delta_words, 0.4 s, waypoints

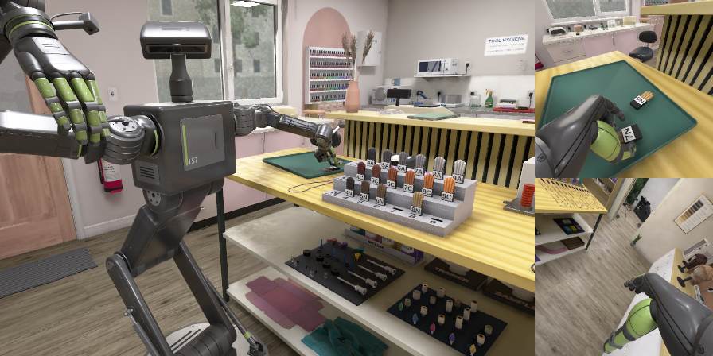R -283 69 503, 0 100 0, 81 0 -59, 96, tips 15 -12 123, 21 106 124, 4 106 125, -13 107 122, -28 104 102. L 301 377 1533, 50 84 20, 38 0 -92, 28, tips 15 -17 124, 15 -76 125, 7 -43 74, -10 -40 66, -22 -39 59. Base. Camera 421, -1 28 96, 100 2 0

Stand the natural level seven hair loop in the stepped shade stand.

R right 0 L left 2 down 19 close 1t500500500i500500500m500500500r500500500l500500500 B500500500
